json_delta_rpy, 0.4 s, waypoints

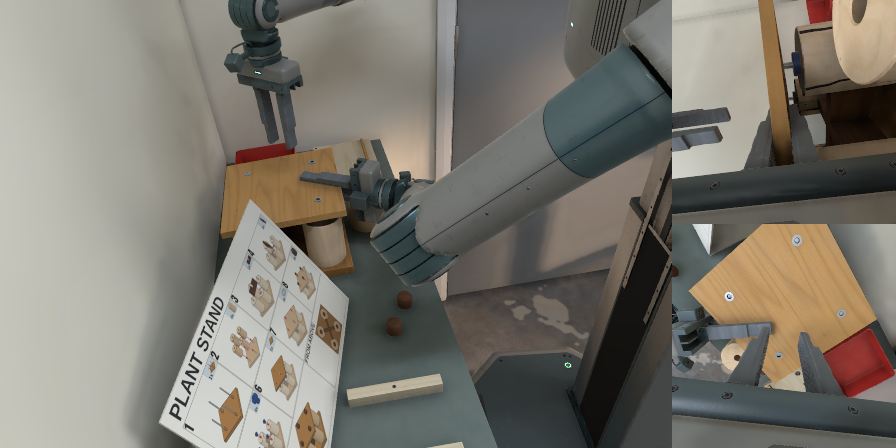R 615 -233 272, 0 0 -100, 80 -60 0, 40. L 578 -228 165, 91 -42 -2, -2 0 -100, 15. Base. Camera 434 669 768, 8 -77 -63, -99 -1 -12

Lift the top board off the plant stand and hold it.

{"right": {"position": {"x": -0.2, "y": 0.3, "z": 0.5}, "rotation": {"roll": 0.0, "pitch": 0.2, "yaw": 0.1}}, "left": {"position": {"x": -3.5, "y": 1.7, "z": 43.1}, "rotation": {"roll": -0.1, "pitch": -1.0, "yaw": -0.1}, "grip": 0.00}, "base": {"forward": -0.1, "left": 0.2, "turn_left": 0.0}}
